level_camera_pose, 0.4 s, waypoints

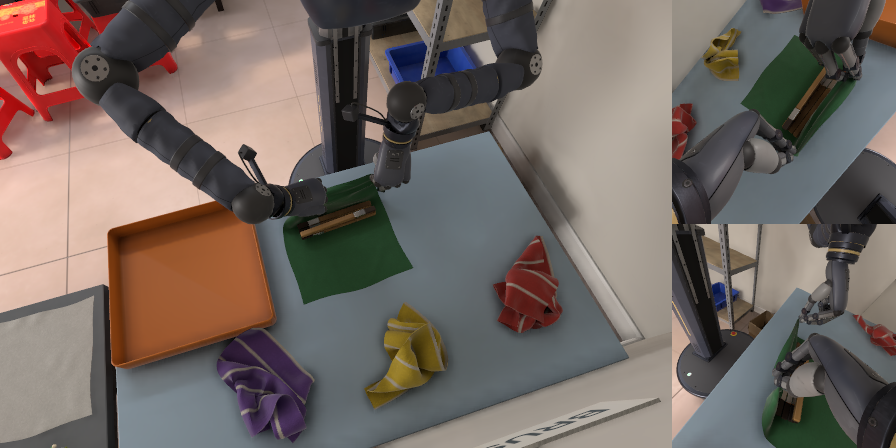R -90 765 454, -9 94 32, 93 -3 35, 0, tips 15 40 125, 24 49 125, 7 50 126, -10 43 56, -22 42 51. L 71 761 505, -11 92 38, 5 -38 92, 0, tips 14 -40 125, 24 -46 124, 7 -48 126, -10 -43 56, -22 -42 51. Base. Camera 847, -3 89 45, 100 3 0
R477691363491594532593497535000t500500500i500500500m500500500r500500500l500500500 L518690376489592538505462592000t500500500i500500500m500500500r500500500l500500500 B500500500

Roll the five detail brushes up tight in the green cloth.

R479691358487589543594498533000t501514496i498494498m499493496l501499500 L521690371485585550512452587000t502487495i498504499m499507496
